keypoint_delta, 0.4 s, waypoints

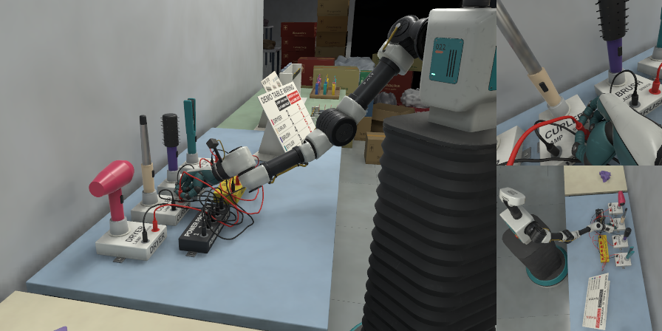R -212 527 1165, -62 62 -49, -59 5 81, 0, tips 15 35 105, 18 57 108, 6 45 62, -10 43 56, -22 42 51. Base. Camera 1379, 0 34 94, 100 0 0

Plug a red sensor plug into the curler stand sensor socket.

R502506501497499502502498495t503519490i505481486m500500500r500500500l500500500 B500500500
